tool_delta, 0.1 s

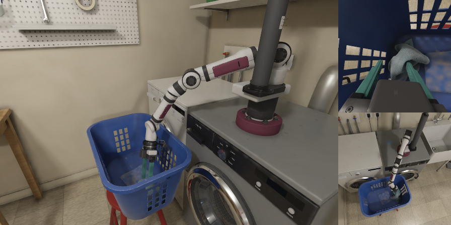R -106 619 595, -11 89 -44, -51 33 80, 58. Camera 1219, 0 43 90, 100 0 0

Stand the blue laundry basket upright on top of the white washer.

R511476464515495504500
